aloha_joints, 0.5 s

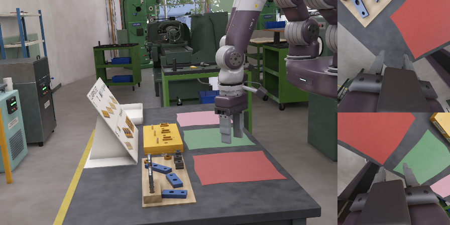R joints -28 27 23 108 0 23 -18, 370 -24 177, -1 -1 -100, 72 -69 0, 50. L joints 14 35 17 103 0 26 -59, 434 283 165, -1 0 -100, -71 -71 1, 50. Torso joints 816. Base. Camera 635 1330 506, -2 -97 -24, -100 4 -6
[0.245, 0.618, 0.292, 1.792, 0.000, 0.445, -1.032, 0.53, -0.490, 0.469, 0.400, 1.878, 0.000, 0.403, -0.321, 0.53, 0.816, 0.000, 0.000, 0.000]

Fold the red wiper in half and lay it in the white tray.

[0.167, 0.659, 0.375, 1.833, 0.003, 0.280, -1.329, 0.53, -0.515, 0.629, 0.428, 1.756, 0.007, 0.330, -0.692, 0.53, 0.816, 0.000, 0.000, 0.000]
